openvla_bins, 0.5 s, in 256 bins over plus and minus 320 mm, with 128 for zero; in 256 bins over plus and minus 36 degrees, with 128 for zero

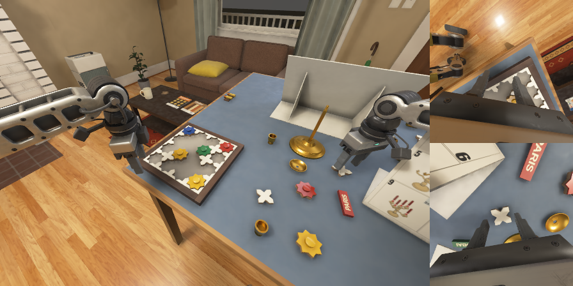R 422 66 523, 0 74 68, -97 16 -17, 55. L -215 54 473, 0 74 68, -19 -66 72, 50. Base. Camera 442, 0 -74 -67

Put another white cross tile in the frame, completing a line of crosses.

128 135 135 128 128 128 128 128 128 128 128 128 128 116 128 128 128
